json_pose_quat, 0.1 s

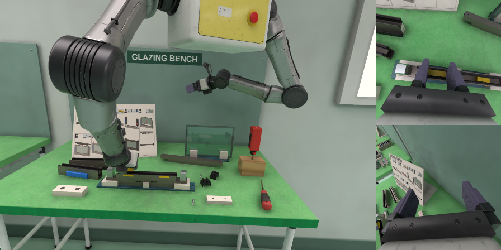R 329 -116 366, 85 40 -34, 42 -91 0, 94. L 133 285 93, 66 -39 -64, -51 -86 0, 39. Base. Camera -591 440 455, 84 -48 -26, -49 -87 4
{"right": {"position": [0.329, -0.116, 0.366], "rotation": [0.124, -0.799, -0.177, -0.561], "gripper": 0.094}, "left": {"position": [0.133, 0.285, 0.093], "rotation": [0.113, 0.874, -0.236, 0.408], "gripper": 0.039}, "base": [0.000, 0.000, 0.000]}

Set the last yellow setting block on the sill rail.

{"left": {"position": [0.134, 0.285, 0.093], "rotation": [0.112, 0.875, -0.236, 0.409], "gripper": 0.029}}
